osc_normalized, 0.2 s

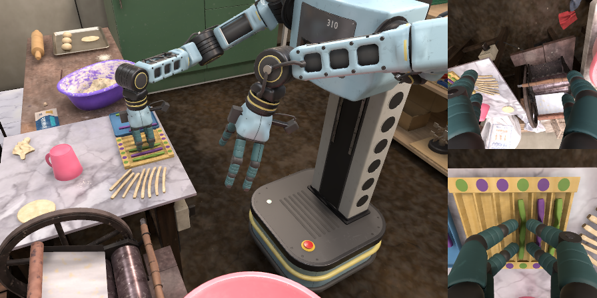R 568 -216 629, 0 0 -100, 8 100 0, 9, tips 19 -13 131, 19 12 131, -19 13 131, -19 -13 131. L 471 172 800, 31 -13 -94, 38 92 0, 112, tips 19 66 131, 19 -66 131, -19 -66 131, -19 66 131. Base. Camera 749 654 1259, -37 -70 -61, -88 47 -1

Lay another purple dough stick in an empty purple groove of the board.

[-0.003, -0.002, 0.055, 0.000, 0.000, 0.000, 0.83, 0.000, 0.000, 0.000, 0.000, 0.000, 0.000, 0.000, 0.000, 0.000, 0.000, 0.000, 0.000, 0.000, 0.000, 0.000, 0.000, 0.000, 0.000, -1.00, 0.000, 0.000, 0.000, 0.000, 0.000, 0.000, 0.000, 0.000, 0.000, 0.000, 0.000, 0.000, 0.000, 0.000, 0.000]
